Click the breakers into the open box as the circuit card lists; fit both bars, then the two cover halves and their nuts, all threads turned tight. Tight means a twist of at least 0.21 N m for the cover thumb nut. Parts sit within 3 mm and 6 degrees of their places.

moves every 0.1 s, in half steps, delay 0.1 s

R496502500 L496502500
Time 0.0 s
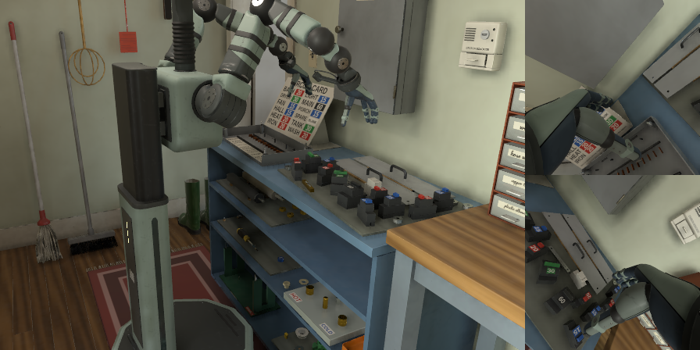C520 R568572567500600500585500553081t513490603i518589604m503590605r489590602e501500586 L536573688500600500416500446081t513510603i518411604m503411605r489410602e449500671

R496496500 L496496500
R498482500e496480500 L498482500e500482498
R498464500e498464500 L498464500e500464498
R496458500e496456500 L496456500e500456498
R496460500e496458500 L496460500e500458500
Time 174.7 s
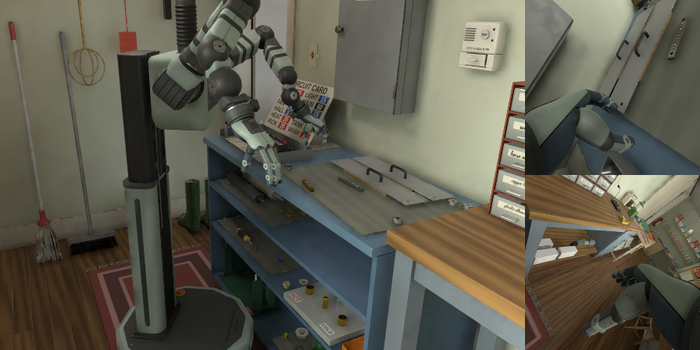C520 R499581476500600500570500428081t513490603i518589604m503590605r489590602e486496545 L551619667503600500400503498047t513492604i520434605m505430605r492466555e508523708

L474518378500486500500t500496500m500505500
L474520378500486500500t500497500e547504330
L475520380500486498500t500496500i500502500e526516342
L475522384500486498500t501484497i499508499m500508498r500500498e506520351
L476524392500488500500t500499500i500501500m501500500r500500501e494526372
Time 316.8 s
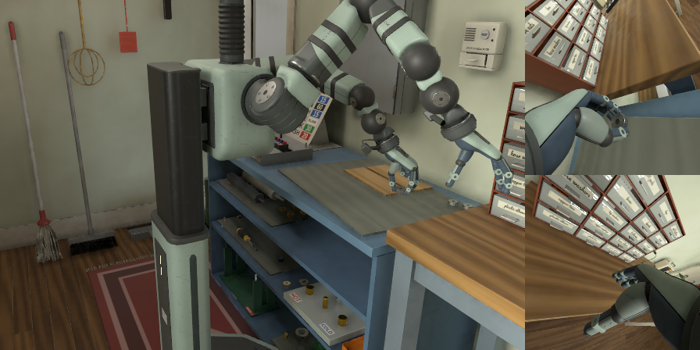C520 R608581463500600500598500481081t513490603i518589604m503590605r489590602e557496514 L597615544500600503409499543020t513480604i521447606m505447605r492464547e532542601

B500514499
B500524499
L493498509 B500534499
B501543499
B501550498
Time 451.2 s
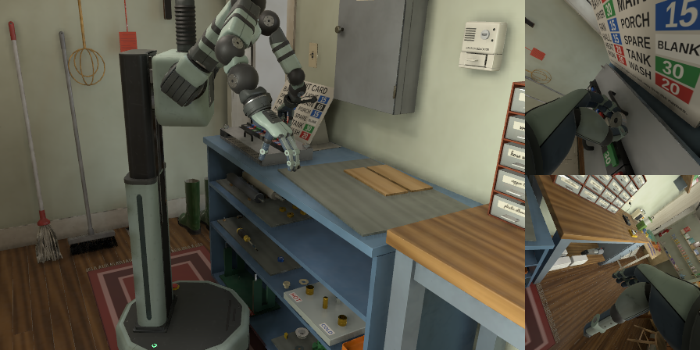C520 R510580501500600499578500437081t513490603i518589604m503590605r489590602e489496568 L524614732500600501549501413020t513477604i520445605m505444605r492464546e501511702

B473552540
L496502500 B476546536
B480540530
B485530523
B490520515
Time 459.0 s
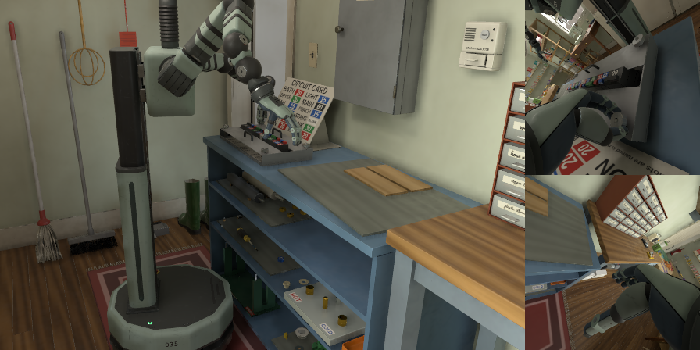C520 R513580547500600500587500451081t513490603i518589604m503590605r489590602e481496611 L500625794500600500522500597020t513478604i521445605m505445604r492464546e455557781

L500502500500454502500i500499500
L500502500500432502500t500500499i500499500m500499500e485448513
L500502498500416500500t501501500i500499500m500498500
L498500496498404500500t501502500i500498500
L498498498498398500500e497398482
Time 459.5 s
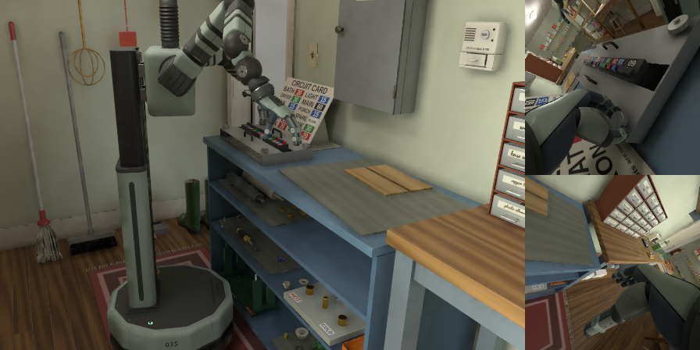C520 R513580548500600500587500451081t513490603i518589604m503590605r489590602e481496611 L500625794500600500464500593026t513482604i521443605m505443605r492464546e453541782

L498498502500394500500
L496500500502394502500
L496502500500394502500
L498502500500396502500t500499500r500501503
L500502500502396502500i499499500m500499500r500502505
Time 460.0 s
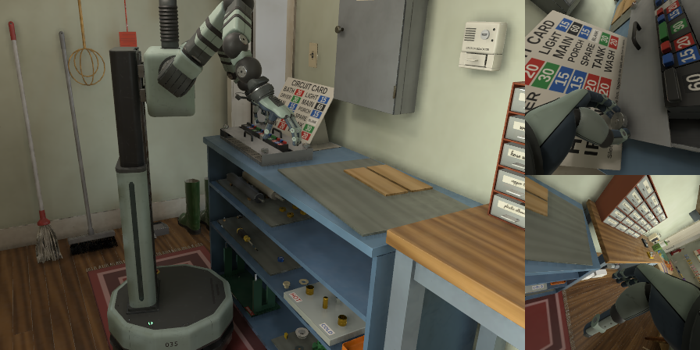C520 R513580547500600500587500451081t513490603i518589604m503590605r489590602e481496611 L500625795500600499404500528028t513483604i521441605m505442605r492464546e451523777

L500502500502396500500r500502507
L500500498500400500500t499499500
L500500498500404500500r500500504
L500502498502406502500m500499501
L500502498500404502500
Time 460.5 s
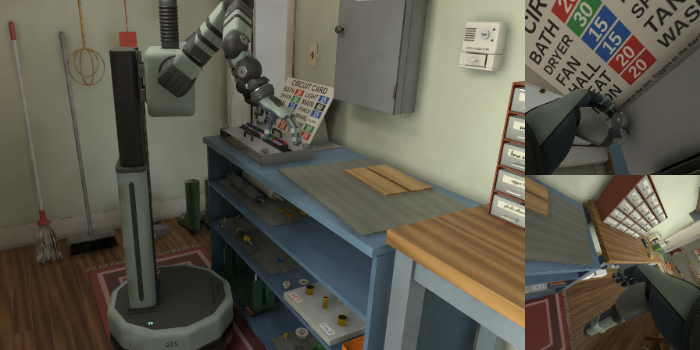C520 R513581547500600500587500451081t513490603i518589604m503590605r489590602e481496611 L500624795500600499429500429028t513481604i520440605m505441605r492466554e461514762

L502502500500402500500
L502504500500398502500
L500504498500394502500
L500504498500394502500
L500504498500408502500t501499500
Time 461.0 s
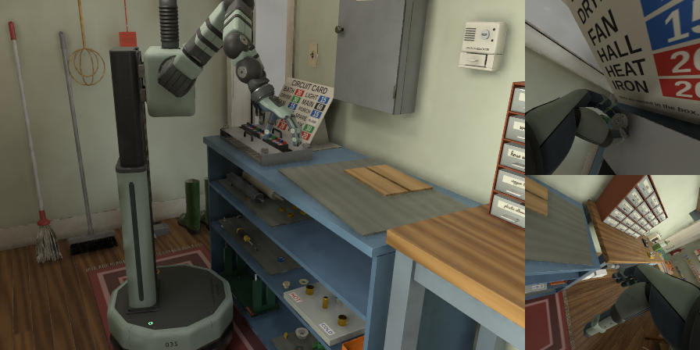C520 R513581547500600500587500451081t513490603i518589604m503590605r489590602e481496611 L500624795500600500508500400029t512482604i520440605m505440606r492466555e472519752

L500504496500450500500
hold
hold
hold
L498504500
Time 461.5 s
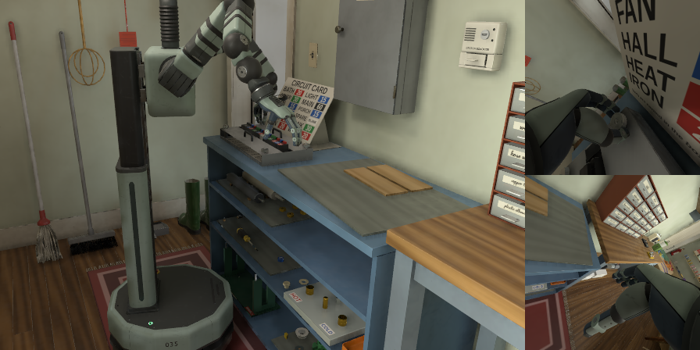C520 R513581547500600500587500451081t513490603i518589604m503590605r489590602e481496611 L500624795501600500548500413028t513481604i520440605m505440606r492466555e475525750

hold
L498504502
L498504502
hold
hold
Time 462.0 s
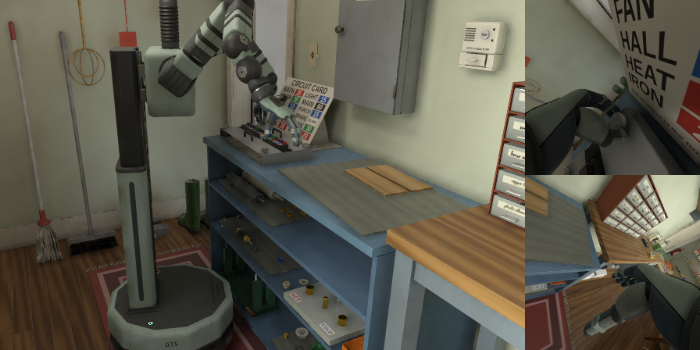C520 R513581547500600500587500451081t513490603i518589604m503590605r489590602e481496611 L500625795501600500548500412028t513481604i520440605m505440606r492466555e475526751

Lt500499500i500501500m500502500
Lt500495500i500505500m500505500
Lm500506500
L496502500500502500500t499500500i500506500m500506500
Lt500498499i500501499m500502499
L498502500500504500500t501489498i499504499m500505498
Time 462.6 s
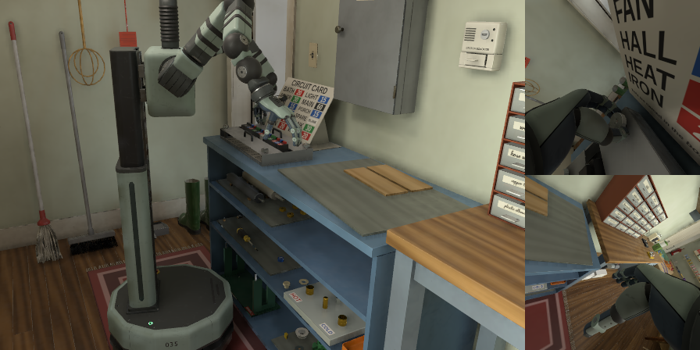C520 R513581547500600500587500451081t513490603i518589604m503590605r489590602e481496611 L500625795500600500547500412024t513481605i520445606m505445606r492466555e475525751

L498502498500522500500t502480494i499507497m500508496r500500498
L498500498500546500500t502475492i499511497m500511495
L498500500500574500500r500500497
L498500502500596498500m499511495
L498500502500604498500r500500498
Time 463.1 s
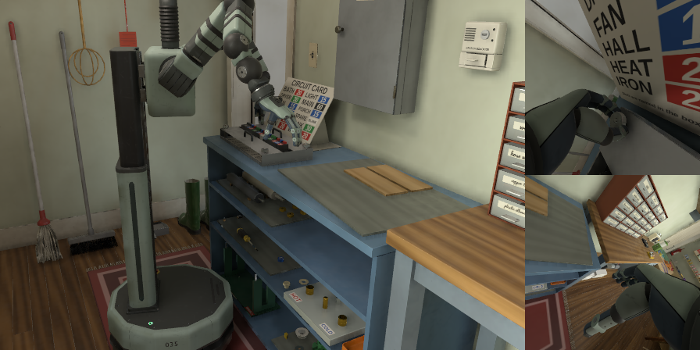C520 R513581547500600500587500451081t513490603i518589604m503590605r489590602e481496611 L500625795500600500495500400020t514478604i521446605m506445605r492466552e471518752

L498500502500606498500r500500498
L498500500500602498500
L498500500500598498500r500500498
L498500502500596498500
L500500502500600498500t500478492i498511496r500500498
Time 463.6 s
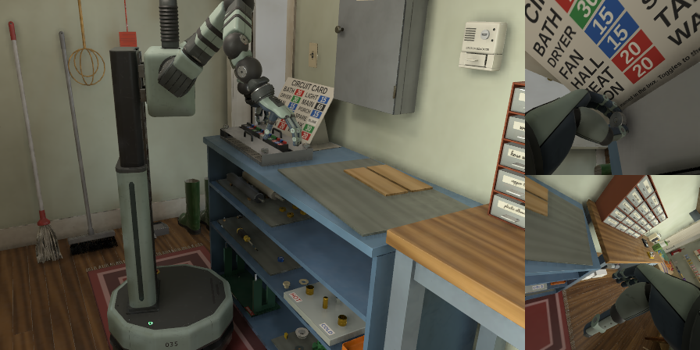C520 R513581547500600500587500451081t513490603i518589604m503590605r489590602e481496611 L500625795500600500420500439020t514477604i521445605m504445605r492466550e459514764

L500500500500602498500
L500500500500606498500
L500500500500608498500r500499499
L500500500500608498500
L500500500500608498500
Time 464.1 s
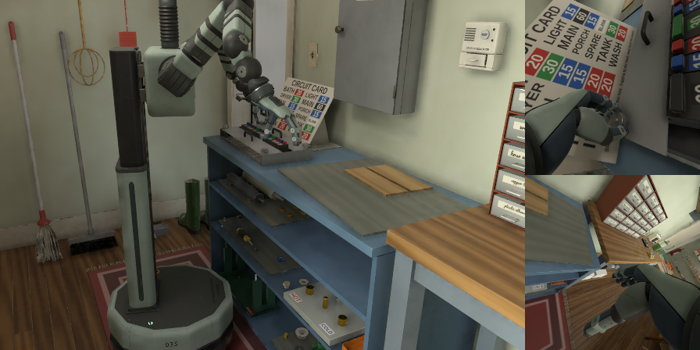C520 R513580547500600500587500451081t513490603i518589604m503590605r489590602e481496611 L500625795501600500409500542020t514478604i521446605m504445605r492465548e452526778

L502500498500608498500
L502500498500604500500t499478492r500499499
L500500496500600500500
L498500498502600500500e499584512
L498500500504604498500m501509497
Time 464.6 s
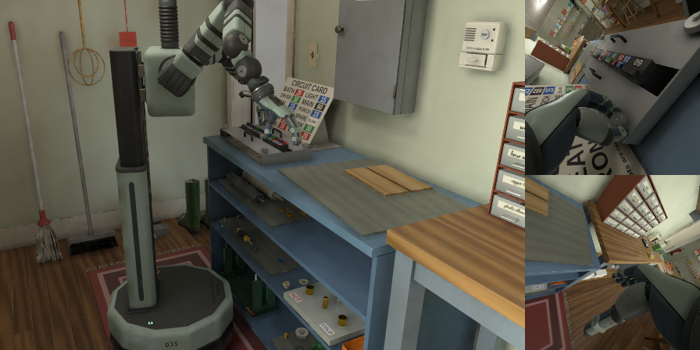C520 R513580548500600500587500451081t513490603i518589604m503590605r489590602e481496611 L500626794500600500476500597019t514478604i521446605m504446605r492464547e453545783

L498500500500582500500
L498500500500538502500
hold
hold
L498500498500498500500t500483495i498508498m499508497
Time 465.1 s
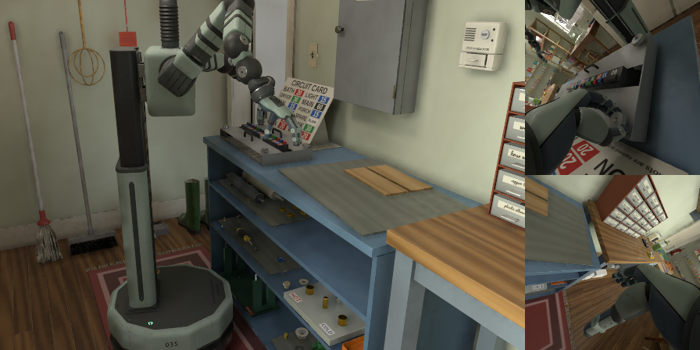C520 R513581547500600500587500451081t513490603i518589604m503590605r489590602e481496611 L500625794501600500522500597020t513478604i521446605m506445606r492464547e455557781

L498500498500492500500t500494499i499503500m500503499
L498500500500474502500t501500500i500499500m500500499
L498500498500454502500t501501500m500499500
L498500498500434500500
L500502498498418500500t501501500i500499500m500499500e490424501
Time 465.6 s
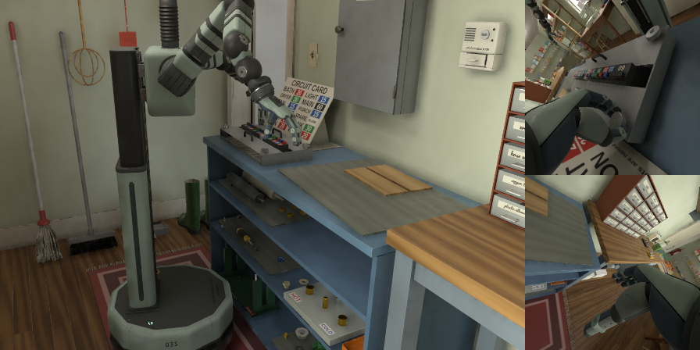C520 R513581547500600500587500451081t513490603i518589604m503590605r489590602e481496611 L500625794500600500497500600024t513480604i521444605m506443606r492464547e453554782

L500500498498404500500t501502500i500497500m500498500
L498498498500398500500
L496500500500394502500i500499500
L498502502500394502500
L498502500502396502500t500499500i499500500m500499500r500501504
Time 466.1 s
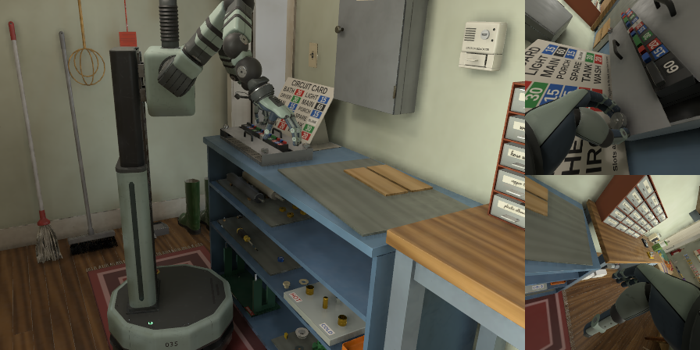C520 R513581547500600500587500451081t513490603i518589604m503590605r489590602e481496611 L500625795500600499412500547028t513482604i521442605m506441606r492464547e452527779

L498502500502396500500t499499500i499499500
L500500500500394500500r500501504
L500500498500396502500r500501505
L500502498502400502500
L500502498502402500500m499500499
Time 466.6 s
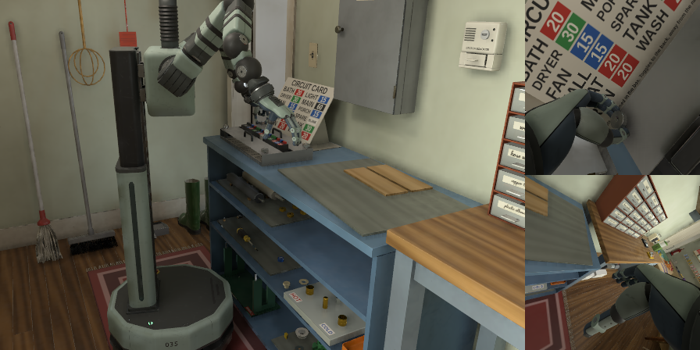C520 R513581547500600500587500451081t513490603i518589604m503590605r489590602e481496611 L500625795500600500413499451028t513481604i520441605m506440606r492466553e456515769

L500502498500404500500r500500502
L502500500500406500500
L500502500500402502500
L500504498500398502500
L502504498500392502500
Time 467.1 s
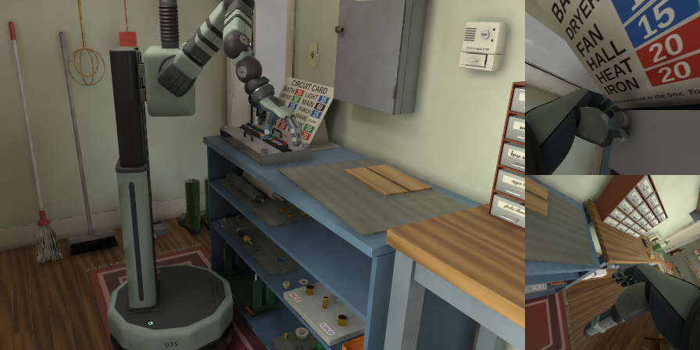C520 R513581547500600500587500451081t513490603i518589604m503590605r489590602e481496611 L500624795500600500488500401028t512482604i520441605m505440605r492466555e470517754

L502504498500392502500
L500504498500408502500
L498504498500450500500
hold
hold
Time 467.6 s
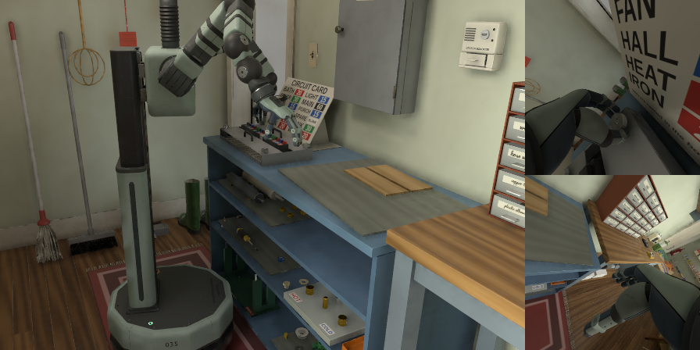C520 R513581547500600500587500451081t513490603i518589604m503590605r489590602e481496611 L500624795501600500549500413029t512482604i520441605m505440605r492466555e475525751

L498502498
hold
hold
L500502500
hold
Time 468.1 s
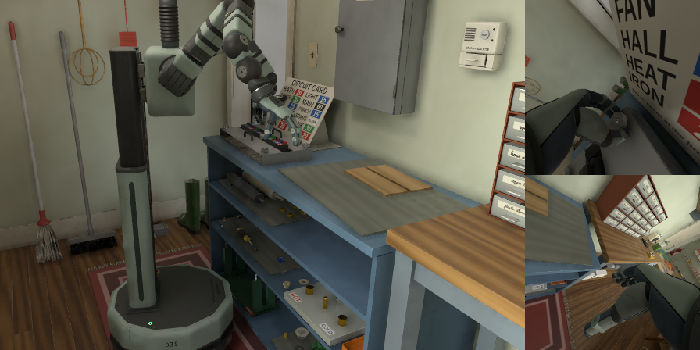C520 R513581547500600500587500451081t513490603i518589604m503590605r489590602e481496611 L500624795501600500548500412028t512481604i520441605m505440605r492466555e475526751

hold
Lt500499500
Lt500495500i500504500m500504500
hold
L498500500500502500500t500498500i500504500m500504500
Lt500501500i499500500m500504500
L498502500500504500500t501491498i499503499m500503499r500500499
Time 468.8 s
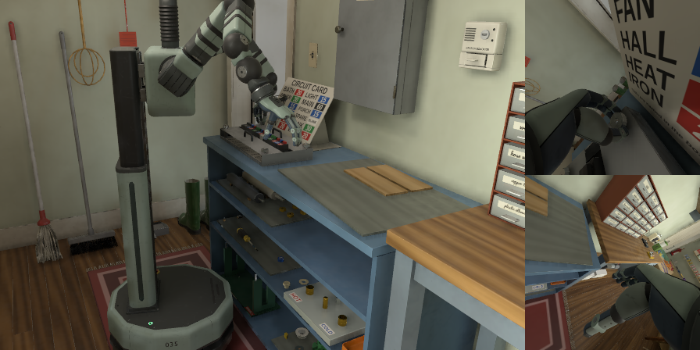C520 R513581547500600500587500451081t513490603i518589604m503590605r489590602e481496611 L500624795500600500547500412024t512480605i520443605m505443605r492466555e475525751

L498502500500522500500t502482495i499507498m500506497r500500498
L498502500500546500500t502478494i499509498m500507497
L498502500500574500500t501484495i499507498m500506497r500500497
L498500502500596498500t501484495i499508498m500507498
L498502502498604498500t501482494i499509497m500508497r500500498
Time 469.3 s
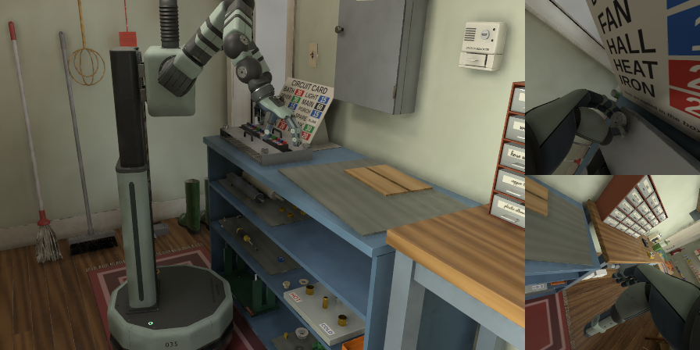C520 R513581547500600500587500451081t513490603i518589604m503590605r489590602e481496611 L500625795500600500515500401020t513477604i520444605m505444605r492466553e473521751

L498502502500606498500t501480493i499510497m500509497r500500498
L498502502500602498500t501478493i498511497r500500498
L498502502500598498500m500510496r500500498
L500502500500598498500r500500498
L500502500500598498500r500499498
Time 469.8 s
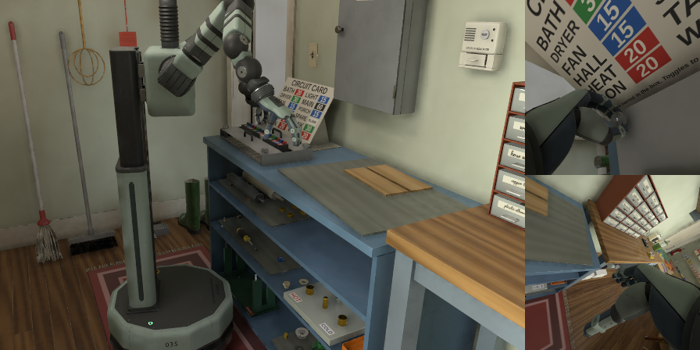C520 R513581547500600500587500451081t513490603i518589604m503590605r489590602e481496611 L500625795500600500421500439020t513477604i520444605m505445605r492466550e456514768

L500502502500604498500
L500502500500606498500
L500502500500608498500
L500502500500608498500t500478492m500509496r499499499
L500502498500608500500
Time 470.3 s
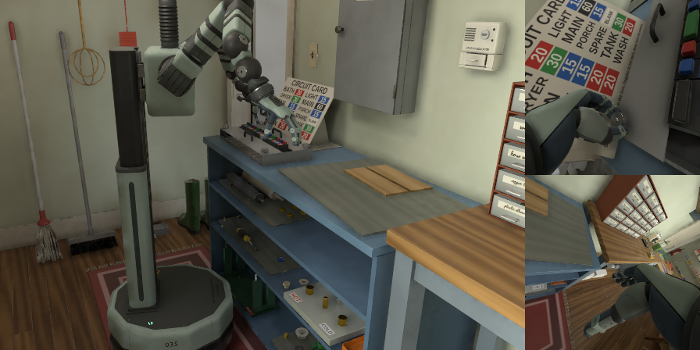C520 R513581547500600500587500451081t513490603i518589604m503590605r489590602e481496611 L500625795501600500406500533020t514477605i520444605m505445605r492465548e452526778

L500502498500606500500
L500502496498604498500
L500502496500602500500
L498502498502602500500e499586510
L496502498502604500500
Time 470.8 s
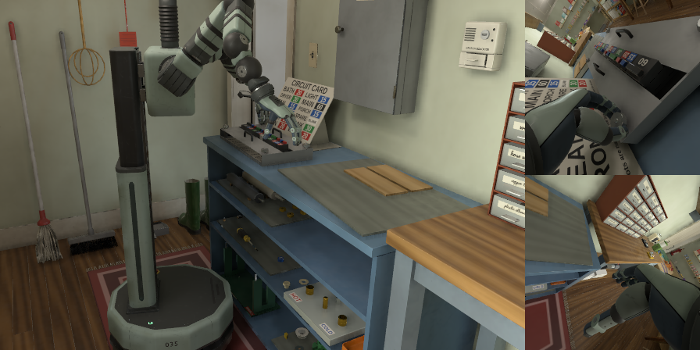C520 R513580548500600500587500451081t513490603i518589604m503590605r489590602e481496611 L500625794501600500476500597020t513478604i520445605m505445604r491464547e452549783

L496500498500580500500
L498500498500540500500t499478492i499510497m500508497
hold
hold
L498502498500496502500t500483495i499508498m500507498
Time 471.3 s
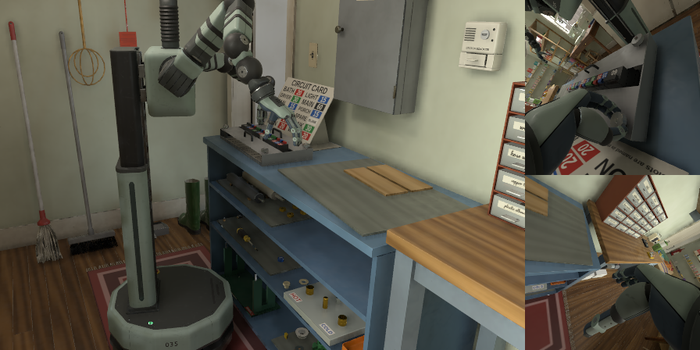C520 R513580548500600500587500451081t513490603i518589604m503590605r489590602e481496611 L500625795501600500523500597020t512477604i520445605m505445605r491464547e455556781

L498502496500492502500t501494499i500502499m500503499
L498500496500476502500t501501500i500499500m500500499
L498502498500454500500
L500502498500432500500t501500500i499499500m500499500
L500500496498416502500t501500500i499499500m500499500
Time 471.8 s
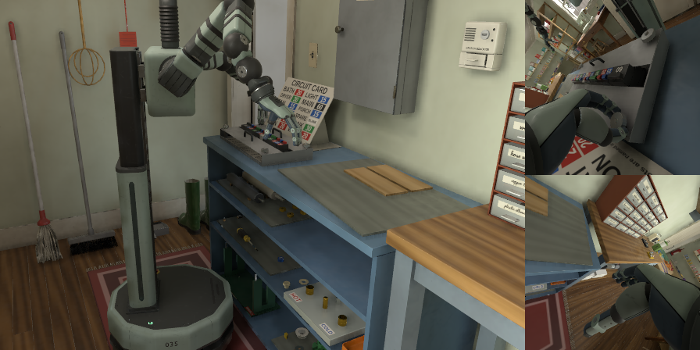C520 R513581547500600500587500451081t513490603i518589604m503590605r489590602e481496611 L500625794501600500497500600024t511480604i520443605m505443604r491464547e452551783

L500500496498404502500t502501500i500497500m500498500
L500498498500398500500e502394480
L498498502502394500500m500499500
L496500500502394500500
L496502500500394502500t501499499
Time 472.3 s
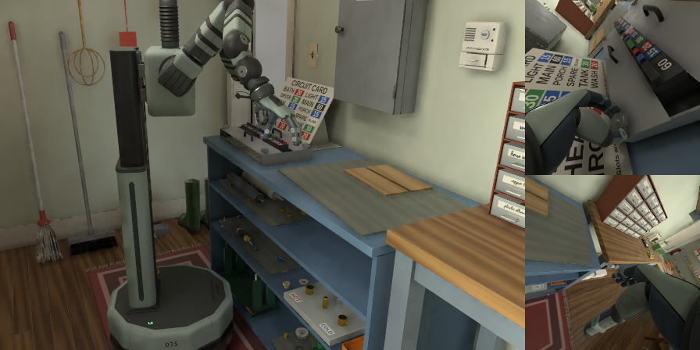C520 R513581547500600500587500451081t513490603i518589604m503590605r489590602e481496611 L500625794500600500417500556028t513482605i520440605m505442604r491464547e452527778

L498502500500396502500
L500502500502396502500t499500500r500501504
L500502500502394500500m500499501r501502505
L500502498500400500500t499500501r501502506
L500500498500404500500r500501504
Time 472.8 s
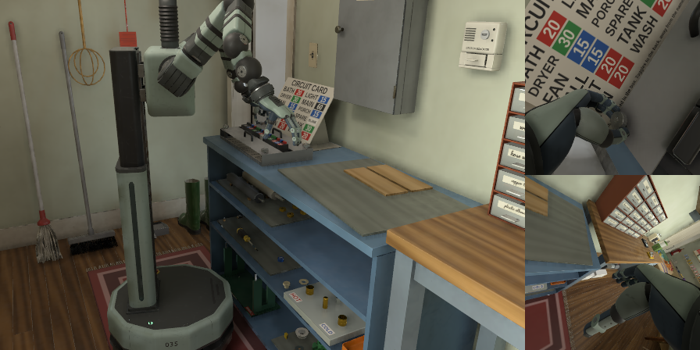C520 R513581547500600500587500451081t513490603i518589604m503590605r489590602e481496611 L500625795500600500405500468028t513481604i520440605m505441605r491465550e454516771

L500500498500406502500r500500503
L502502498500404502500r500500502
L502504500502400502500
L502502500502396502500r500500501
L500502498500394502500
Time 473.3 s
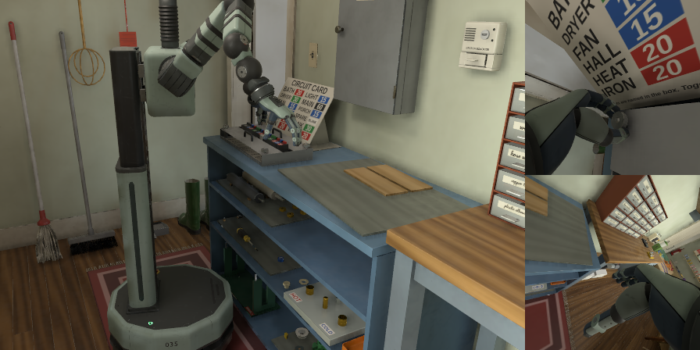C520 R513581547500600500587500451081t513490603i518589604m503590605r489590602e481496611 L500625795500600500469500405028t512481605i520440605m505440605r492466555e468516755

L500504498500394502500
L500504498500408500500
L500506496500450500500t501499499
hold
hold
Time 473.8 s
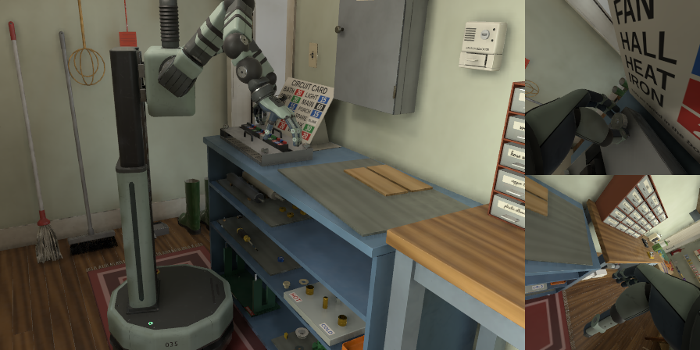C520 R513581547500600500587500451081t513490603i518589604m503590605r489590602e481496611 L500624795501600501548500412028t512481605i520440605m505440605r492466555e475525750

hold
L498502500498500500500
Li500501500m500501500
Lt500497501i500505500m500505500
L500502502
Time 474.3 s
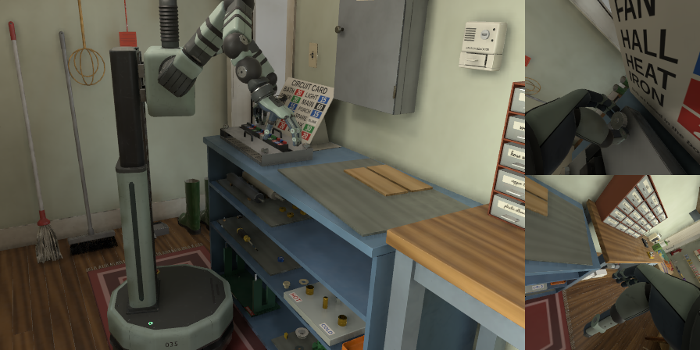C520 R513581547500600500587500451081t513490603i518589604m503590605r489590602e481496611 L500625795500600500548500413027t513481604i520441605m505441605r492466555e476526750

L498502502500502500500t500496500i500505500m500505500
L498502500i499501499m500501499
Lt501488497i499505499m500505498r500500499
L500502500500502500500t502480494i498509497m500509496r500500497
L498502500500520500500t502477492i499511497m500511496
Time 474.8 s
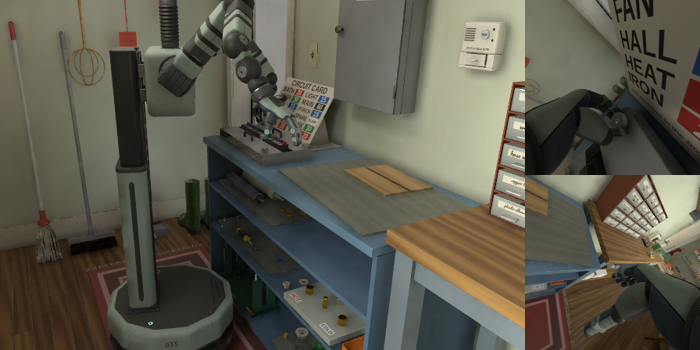C520 R513581547500600500587500451081t513490603i518589604m503590605r489590602e481496611 L500625795500600500548500412023t512479605i520444605m505444605r492466555e476526750

L498502500500542498500
L498502502500568498500t503478493i498512497m499511496r500500498
L498502502500592498500r500500498
L500502502500602498500r500500498
L500504502500606498500
